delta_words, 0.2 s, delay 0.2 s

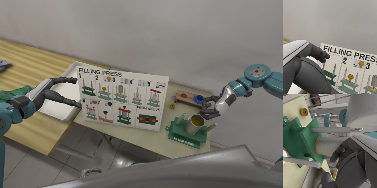R 259 479 256, -58 76 28, -44 0 -90, 15, tips 17 26 106, 18 68 107, 6 44 74. L -242 366 263, 69 65 32, 39 5 -92, 96, tips 15 12 123, 21 -106 124, 4 -106 125. Base. Camera 623, 0 82 57, 100 0 0

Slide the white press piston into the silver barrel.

R down 21 close 7t500505500i500495500m500500500 L right 0 B500500500
